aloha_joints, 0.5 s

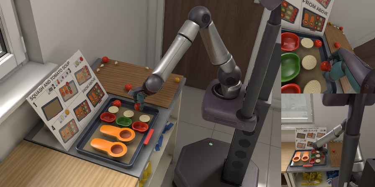R joints -17 32 35 106 -63 66 126, 451 235 55, 0 0 -100, 76 -65 0, 22, tips 14 21 125, 15 71 126, 6 43 68, -10 41 60, -22 40 55. Torso joints 556. Base. Camera 33 1331 1080, 27 -73 -63, -93 -36 1
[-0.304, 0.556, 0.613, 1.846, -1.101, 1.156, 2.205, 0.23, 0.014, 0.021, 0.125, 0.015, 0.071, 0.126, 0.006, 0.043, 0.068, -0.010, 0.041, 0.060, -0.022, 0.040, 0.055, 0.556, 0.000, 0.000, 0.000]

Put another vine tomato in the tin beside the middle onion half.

[-0.327, 0.601, 0.585, 1.857, -1.140, 1.128, 2.258, 0.07, 0.015, 0.025, 0.124, 0.015, 0.067, 0.124, 0.006, 0.043, 0.069, -0.010, 0.041, 0.060, -0.021, 0.041, 0.055, 0.556, 0.000, 0.000, 0.000]
